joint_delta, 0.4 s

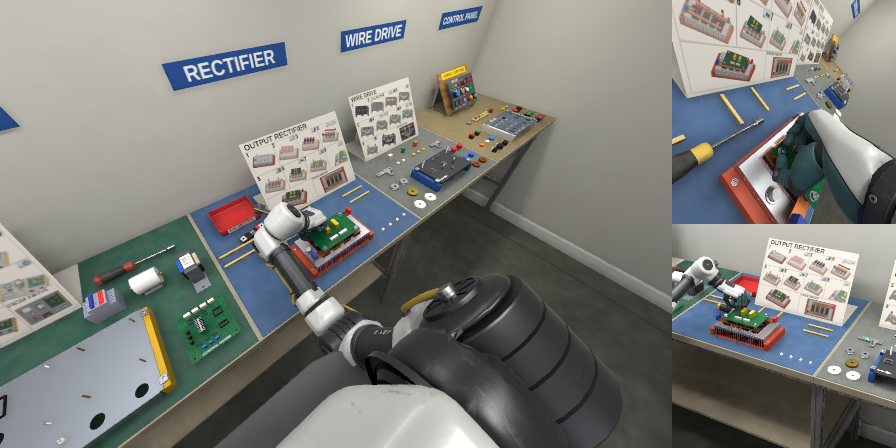R joints 19 -4 85 -42 -85 63, 503 -313 82, 3 -8 -100, 41 -91 9, 7, tips 17 31 107, 18 63 108, 7 44 74, -10 41 65, -21 39 59. Torso joints 447. Base. Head -39 48. Camera 54 -52 698, 52 -42 -75, -63 -77 0

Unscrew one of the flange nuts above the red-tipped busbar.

R501499498499499498493t500505500i501495500m500500500r500500500l500500500 B500500500
